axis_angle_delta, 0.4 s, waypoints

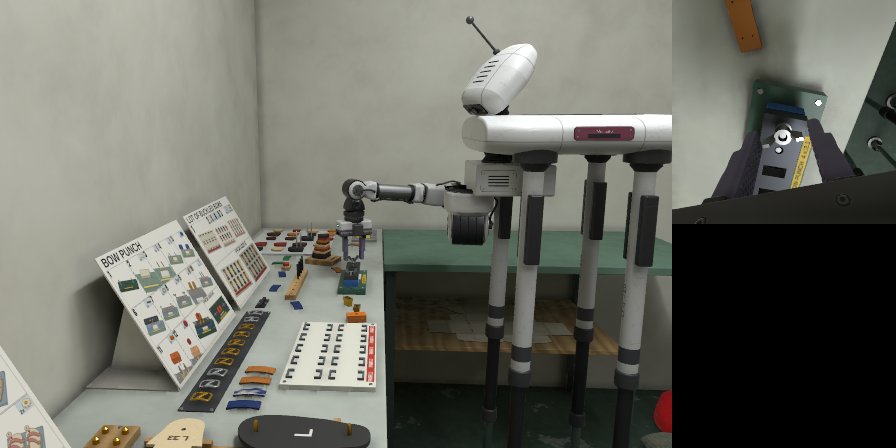R 569 -247 77, 1 0 -100, -91 -42 -1, 45. Base. Camera 481 1518 516, 8 -98 -18, -100 -8 -1

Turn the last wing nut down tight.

position: -0.7 -2.7 0.7; rotation: -0.16 0.99 -0.03 0.1
base: 0.0 0.0 0.0
